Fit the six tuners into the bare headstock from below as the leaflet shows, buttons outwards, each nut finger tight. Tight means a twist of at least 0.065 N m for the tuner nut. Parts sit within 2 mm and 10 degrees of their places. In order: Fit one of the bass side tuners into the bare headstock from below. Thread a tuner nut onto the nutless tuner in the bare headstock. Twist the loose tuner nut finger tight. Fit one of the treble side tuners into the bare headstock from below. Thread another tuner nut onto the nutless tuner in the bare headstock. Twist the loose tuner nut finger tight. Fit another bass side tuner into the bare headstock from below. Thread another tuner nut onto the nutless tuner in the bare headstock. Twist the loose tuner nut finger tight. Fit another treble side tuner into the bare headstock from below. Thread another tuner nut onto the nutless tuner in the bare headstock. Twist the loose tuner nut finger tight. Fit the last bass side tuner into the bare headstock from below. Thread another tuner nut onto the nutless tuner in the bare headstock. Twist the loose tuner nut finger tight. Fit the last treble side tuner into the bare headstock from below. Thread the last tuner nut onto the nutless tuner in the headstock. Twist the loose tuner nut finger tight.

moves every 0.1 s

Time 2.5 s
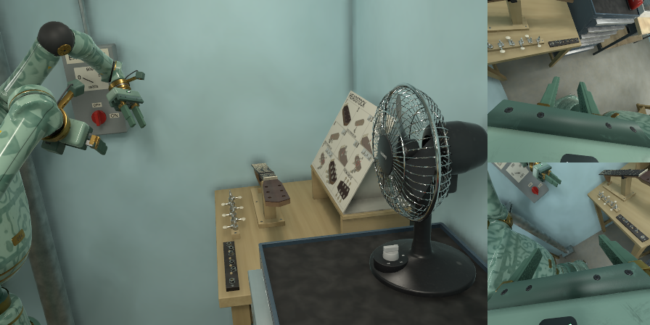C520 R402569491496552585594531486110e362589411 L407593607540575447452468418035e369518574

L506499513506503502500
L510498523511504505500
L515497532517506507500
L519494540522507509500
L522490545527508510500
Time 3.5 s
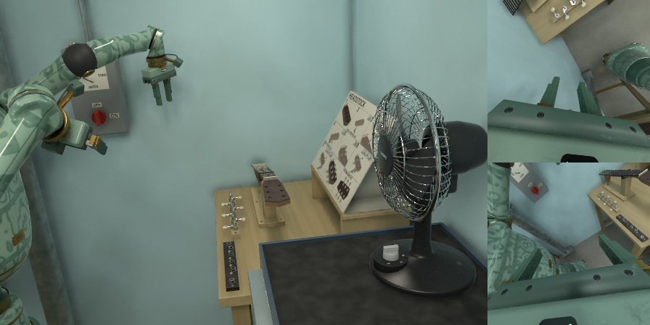C520 R402569491496552585594531486110e362589411 L425582645499599517435512425035e381533578

L525478532535507512500
L526477527536508512500
L526476524537508512500
L528476519538508512500
L529477515538508512500
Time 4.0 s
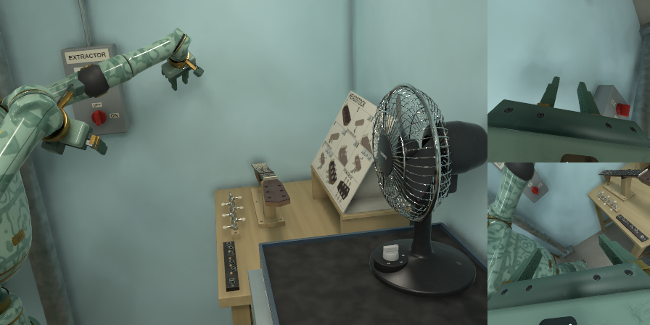C520 R402569491496552585594531486110e362589411 L438571658484567573420535451035e388549579

L530479511538509512500
L529479508538510512500
L530480505538511512500
L530481502538511512500
L530483499538512513500
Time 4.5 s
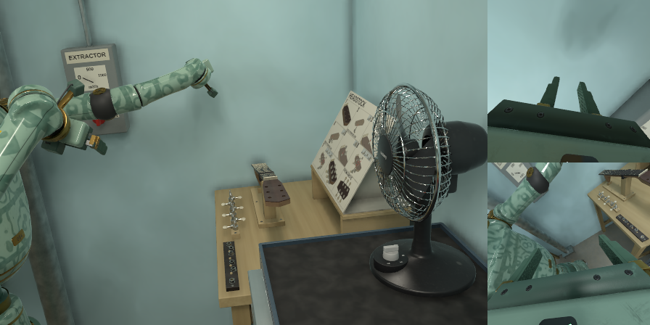C520 R402569491496552585594531486110e362589411 L453561662491505600406533490035e391566581

L529484496539513514500
L528484492538513515500
L527484488538513515500
L526486483537513517500
L524488477536513518500
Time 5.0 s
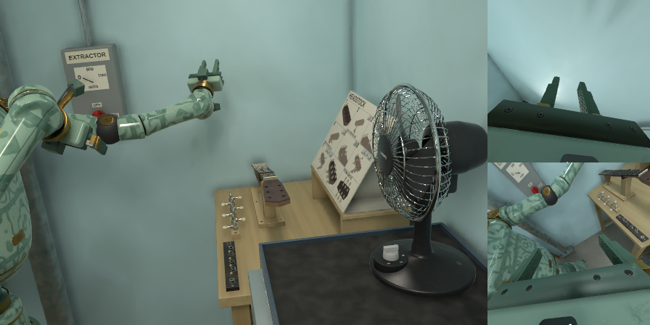C520 R402569491496552585594531486110e362589411 L468554657521446581403498524035e389586585

L523490470535512519500
L521493464534512519500
L518498457532511520500
L516503452530509520500
L512507447529508519500
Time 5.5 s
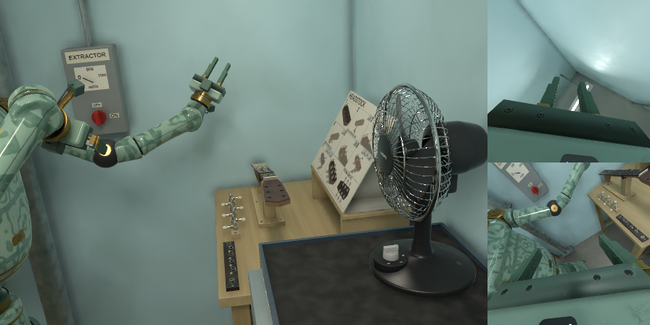C520 R402569491496552585594531486110e362589411 L479553637558428538418449527035e383605588

L509511443528507519500
L504516441526505518500
L500520440524504516500
L496524439523504515500
L492527439522503514500
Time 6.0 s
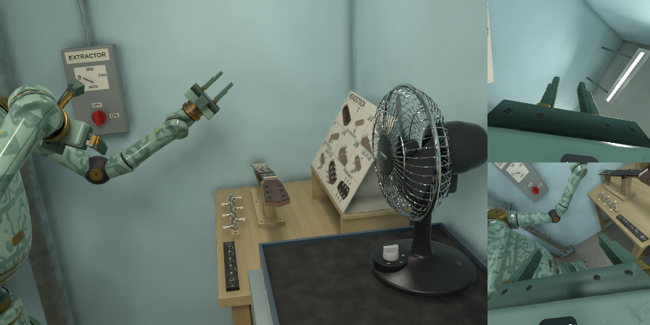C520 R402569491496552585594531486110e362589411 L481563607581442504442419504035e372621594

L487530440521502513500
L484532441521502512500
L480534442520502511500
L476535444520501509500
L472537447519500508500
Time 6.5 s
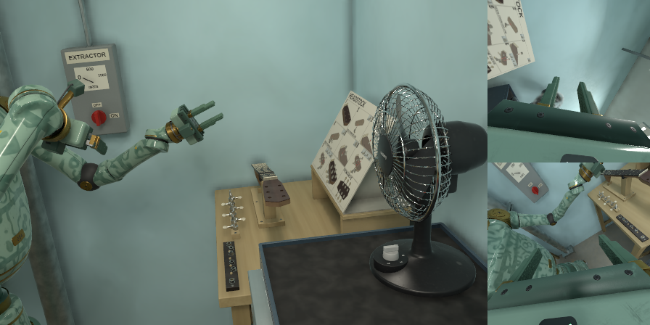C520 R402569491496552585594531486110e362589411 L473580577592463486460412475035e361630604

L469538450519500508500
L466539452519500507500
L464539455519500506500e480513502
L461540458520500504500
L459539460520499503500
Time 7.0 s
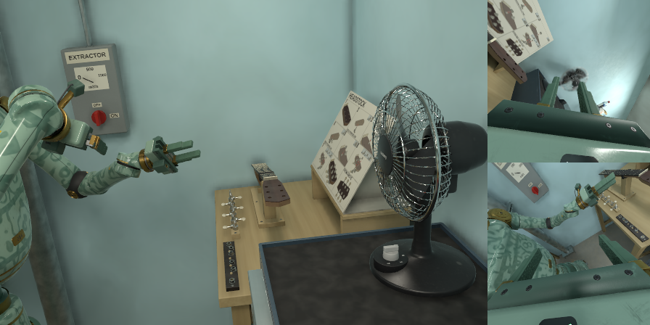C520 R402569491496552585594531486110e362589411 L457599555595479478471419449035e350636606

L458538464521499503500
L456537466522499502500
L454536469522499500500
L452535471523499499500
L451533474524499498500
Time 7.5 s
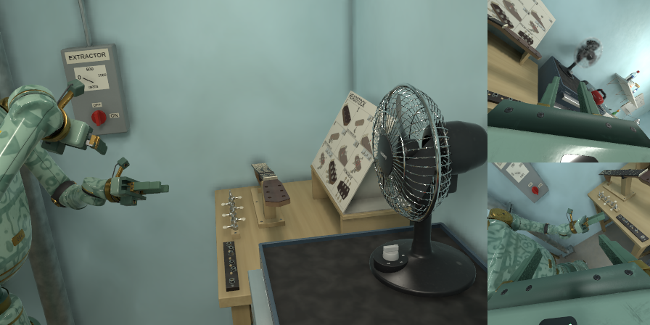C520 R402569491496552585594531486110e362589411 L433621536597494475475448418035e337643604

L450531476525499497500
L449527478525500495500
L450523480524500494500
L454519483522500494500
L460514486519500494500
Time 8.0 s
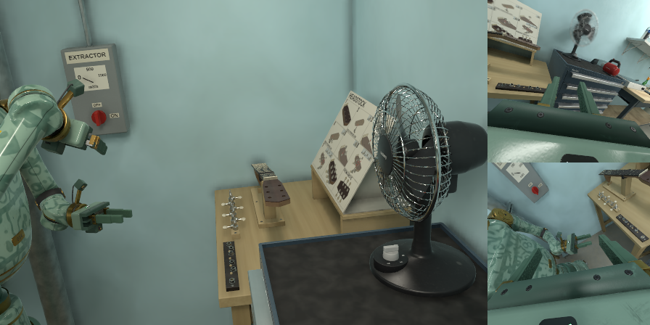C520 R402569491496552585594531486110e362589411 L408633525596499473473489404035e324646603

L471508491514501495500
L481505495509501497500
L490502498
hold
hold
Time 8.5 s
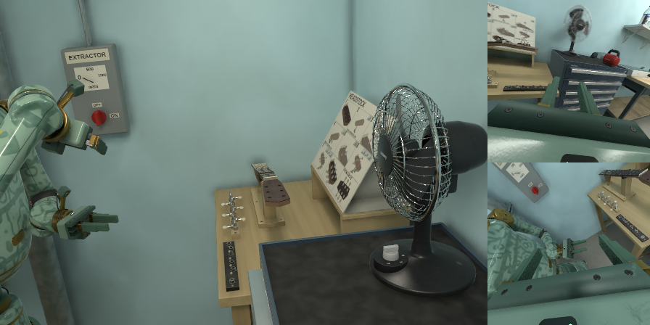C520 R402569491496552585594531486110e362589411 L401635523596499472472500404035e320647603

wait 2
R500500500 L500500500
R500505500e499501497 L500505500e497505498
R500513500e498505493 L500513500e493514496
R501521500e498513492 L500521500e491522495
R501526500e498518492 L500526500e491524495
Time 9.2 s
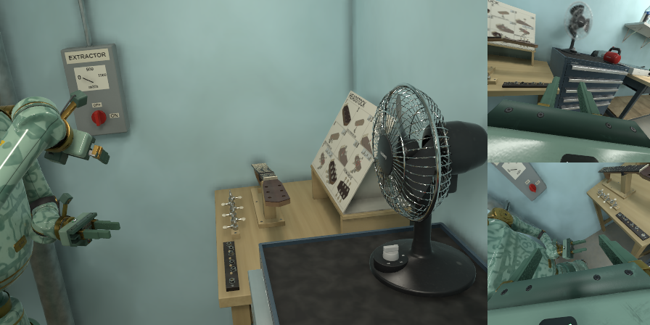C520 R402576491496552585594531486110e361592408 L401642523596499472472500404035e318651602

R500527500e499520493 L500527500e491523496
R500524500e500519494 L500524500500500500500e493523496
R499520500e502519495 L500521500e495523497
R500521500e502519495 L500521501e495523497
R499520500e502519495 L500520501e493523497
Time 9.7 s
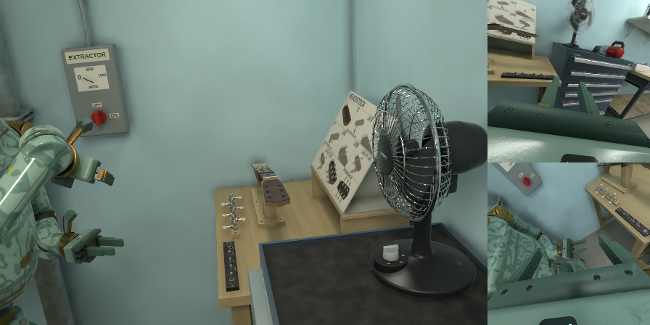C520 R403588491496552585594531486110e362602405 L401655523596499472472500404035e314664600

R498515500e504517496 L499515500e493523495
R498506500 L499507500500500499500e494515495
R498501500 L499500500
hold
hold
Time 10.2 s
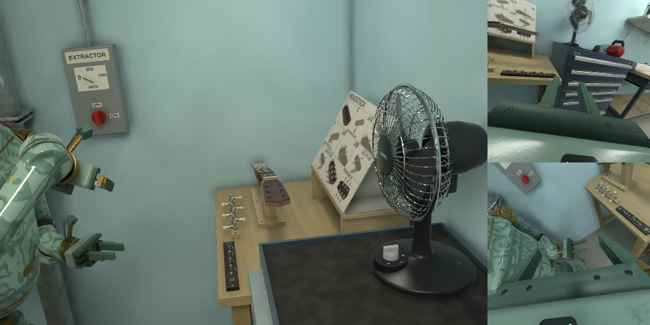C520 R402590491496552585594531486110e363607404 L401657523596498472472500404035e312670599

hold
hold
R500501502
R500502507499499500500e504496502
R501505515497499501500e509492506
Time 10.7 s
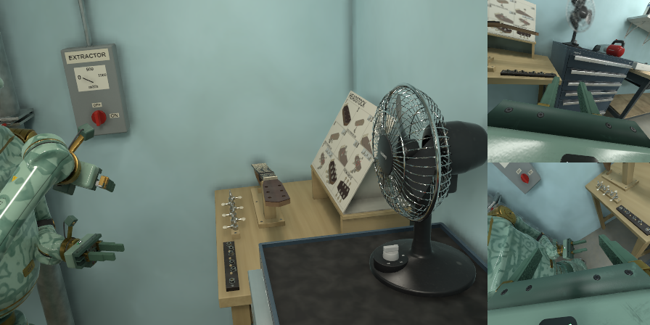C520 R402591492495553585594531487110e363606404 L401657523596498472472501404035e312670599

R503509523494498501500e514488509
R503513530492498500500e518485512
R502517534490498500500e520481514
R501521537488498499500e521475517
R500525537485498498500e521470520
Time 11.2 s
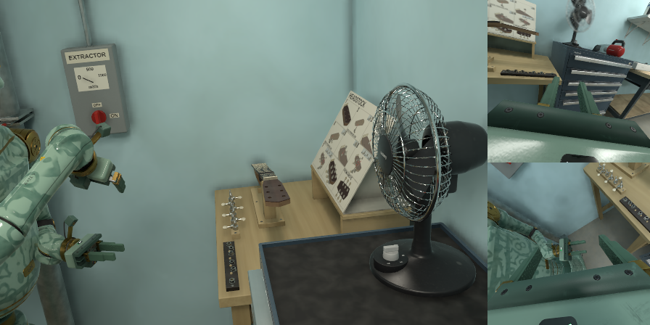C520 R403599507492565576595529485110e373598412 L401657523596498472472501404035e312670599

R500529533483499497500e520466522
R501533527482500496500e517463523
R503534519482501495500e513461523
R505532511482501494500e509461522
R507530503483502493500e506463522
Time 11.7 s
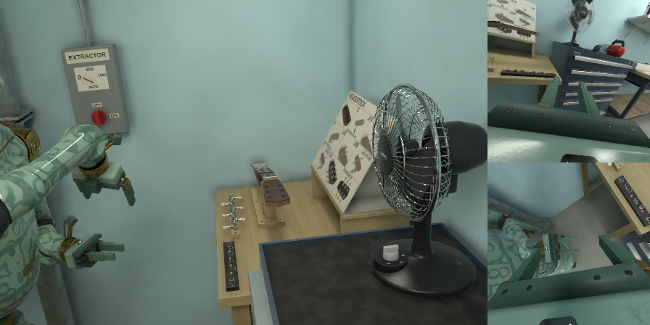C520 R404617520499587549597514478110e380579424 L401657523596498472472500404035e312670599

R509526497484503493500e503468518
R509520493487503494500e500474514 L500500500
R507514492490503495500e499479511
R505508494493502497500e499486507
R503503497
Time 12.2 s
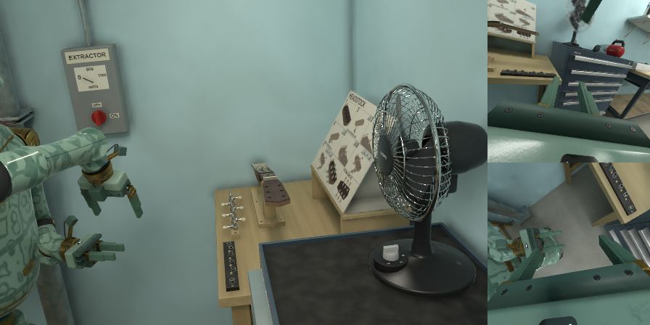C520 R408626517509594533596500472110e381567431 L401657523596498472472500404035e312669599

R500501499499500499500
hold
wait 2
R500500500
hold
B502501501
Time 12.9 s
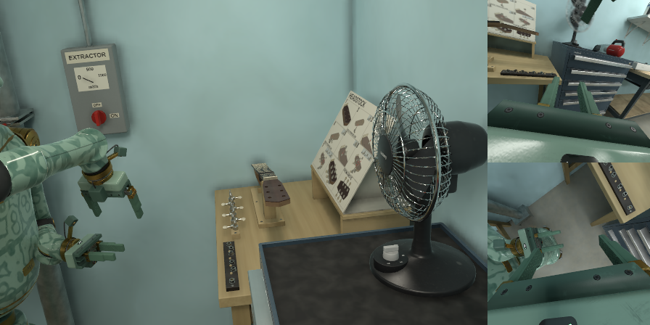C520 R408626517510594533596500473110e381566431 L401657523596498472472500404035e312669599

B504502503
B507502505
B510503507
B514505509
B516506511
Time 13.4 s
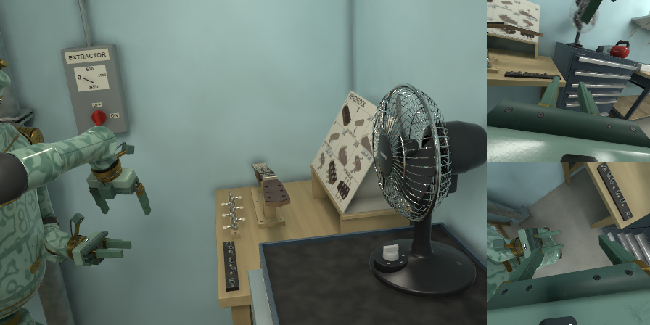C520 R413626521509594533597500475110e387566434 L406657527597498475475501403035e315669601

B519507513
B521508514
B524508516
B526509517
B528510518
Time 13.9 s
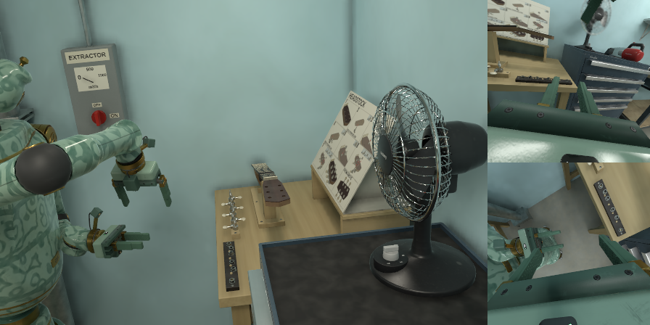C520 R426626532507594533598500480110e403566443 L418657537598498480480501402035e322669605

B529511520
B530511521
B531511521
B532511521
B533512522
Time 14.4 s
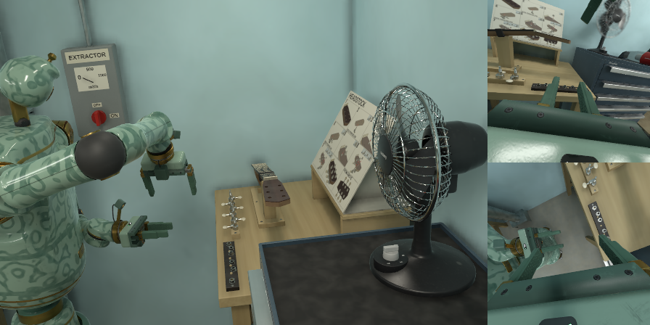C520 R441626547505594534599500488110e425566456 L433657551599498487487501401035e332669612

B533512522
B532512522
B532512522
B532512522
B531511521
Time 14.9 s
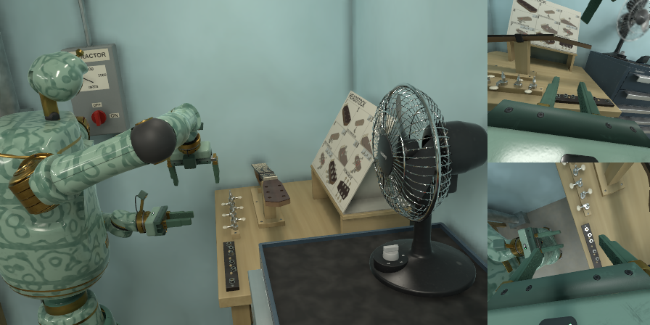C520 R454626563502594534600500495110e447566472 L446657566600498495495500400035e342669621

B529511520
B528510519
B526509518
B525509516
B522508514
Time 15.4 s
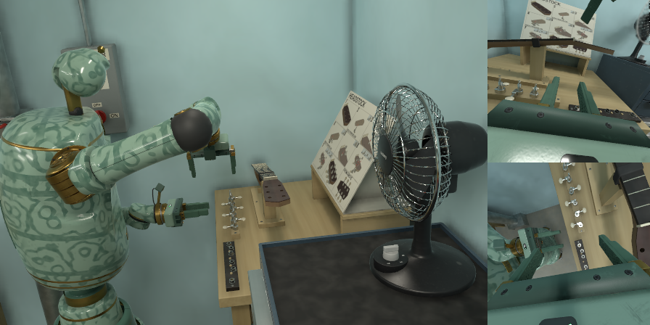C520 R467626579500594534600500502110e464566487 L458657582600498502502500400035e350669628

B520507513
B517506512
B514505510
B511504508
B509503506
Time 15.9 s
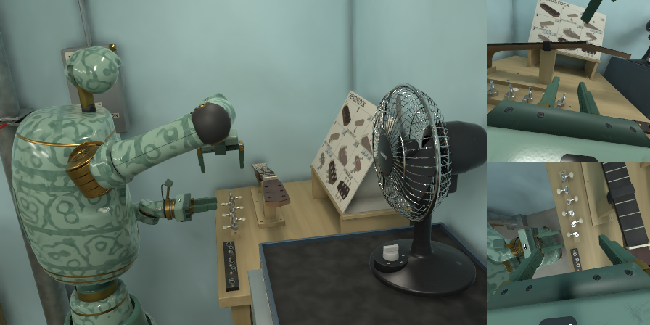C520 R472626588498594534600500506110e474566497 L464657591600498505505500400035e354669633

B506502504
hold
hold
hold
R500507502500500500460 L499505505
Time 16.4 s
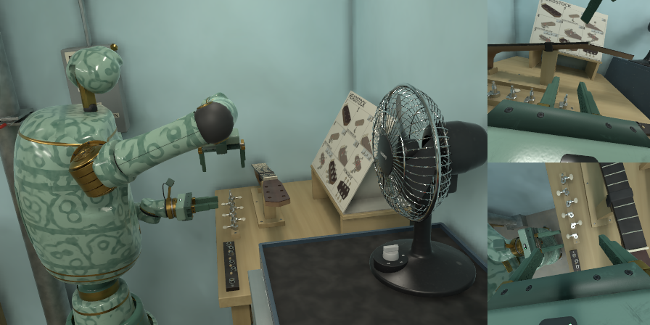C520 R473626589498594534600500506108e476566498 L464657592600498506506500400035e355669634

R501516504500500500460 L499512511
R502530507500500500460 L499517515500500501500
R503541510500500500460 L499518517
R504548512500500500473 L499518516
R504550512 L499515514499499501500
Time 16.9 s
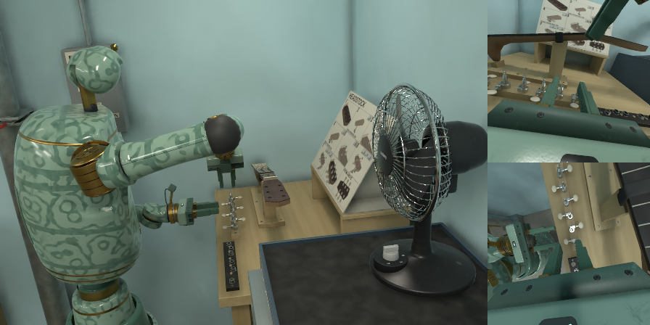C520 R474645594498594533600500506026e479575504 L463666600600499506506500400035e352668640

R504549512 L499508508
R503547511
R503535508
R502523506
R501510503
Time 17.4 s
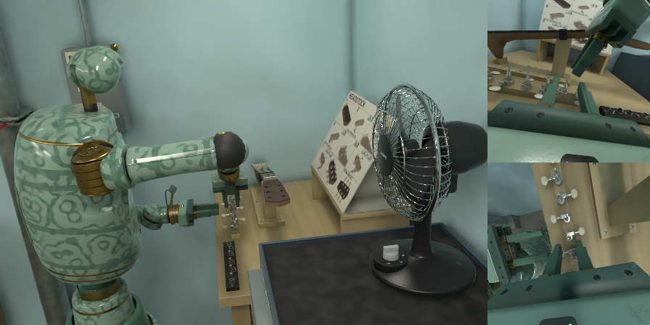C520 R476664598498594533600500506026e481588511 L463667601600500507507500400035e351667641

hold
R500500500
hold
L500500500
hold
R499499500
hold
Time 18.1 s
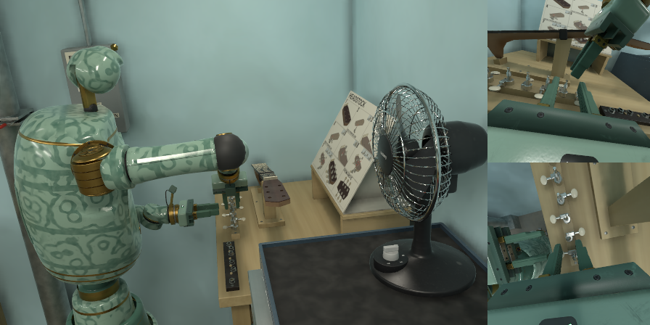C520 R476664598498594534600500506026e481589512 L463667601600500507507500400035e351667641

hold
hold
R500504501
R499510503
R499518506
R499523507500501500500
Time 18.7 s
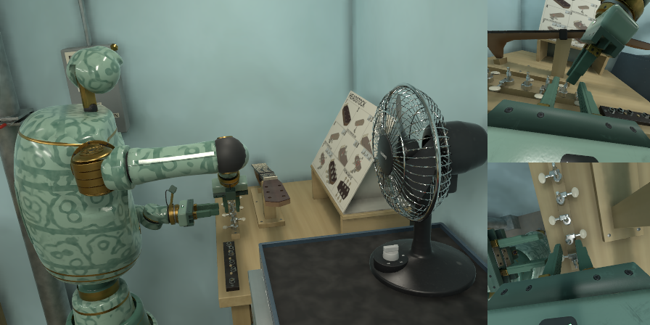C520 R476669600498594534600500506026e481591514 L463667601600500507507500400035e351667641

R499521507
R498515505
R499507502
hold
hold
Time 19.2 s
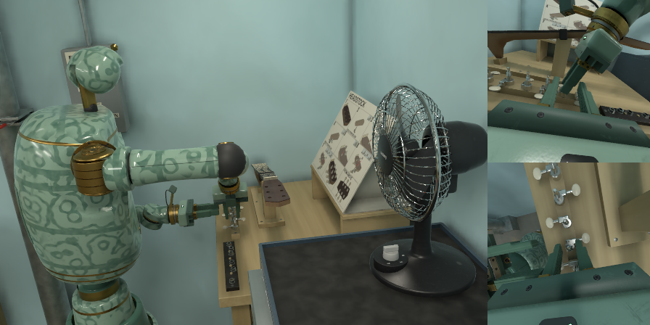C520 R475675602498594534600500505026e480596517 L463667601600500507507500400035e351667641

R500499500500500500474
hold
hold
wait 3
R499492500
R500483500
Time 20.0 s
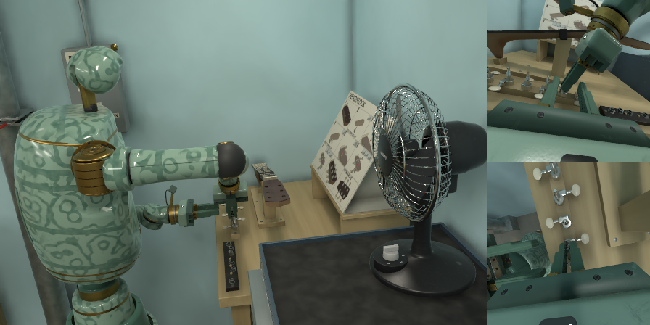C520 R475674602498594534600500505008e480595516 L463668601600500507507500400035e351667641

R500469500e500478497
R500461499
R501465499500499500500
R501477499
R501489500
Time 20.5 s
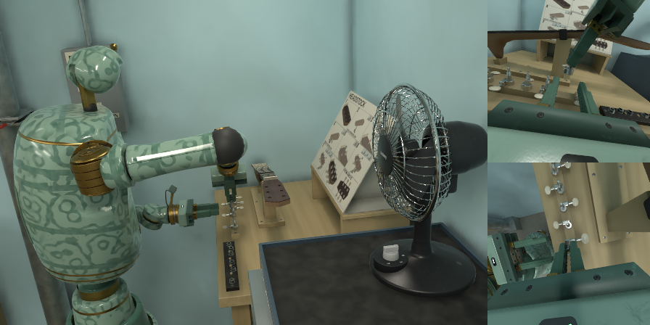C520 R476658602498594534600500506008e480585514 L463668601600500507507500400035e351667641

hold
hold
hold
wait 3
L507497501500501500500
L515494502
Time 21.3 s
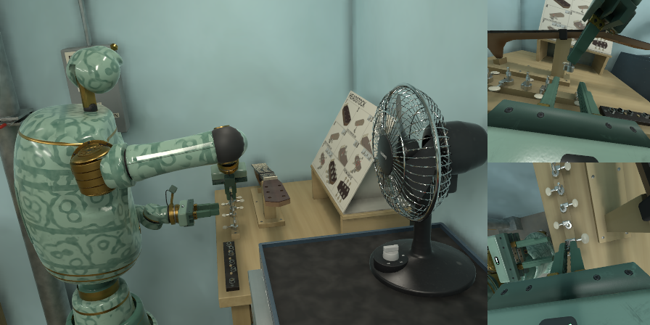C520 R476658602498594534600500506008e480585514 L464667601600500506506499400035e352667641

L522494502501501500500
L524495502
L522496502
L518497501
L510499500
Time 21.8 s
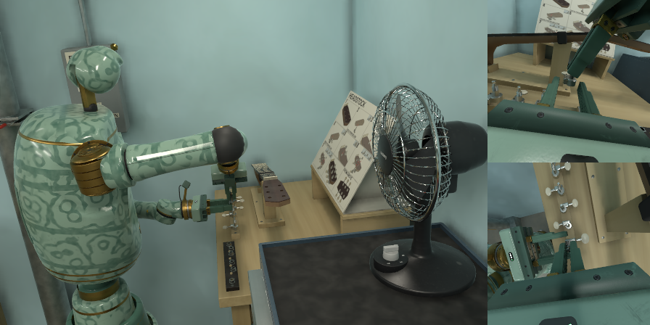C520 R476658602498594534600500506008e480585514 L475665602600500506506500400035e362668640

hold
hold
L499499499500501500464
hold
L500500500
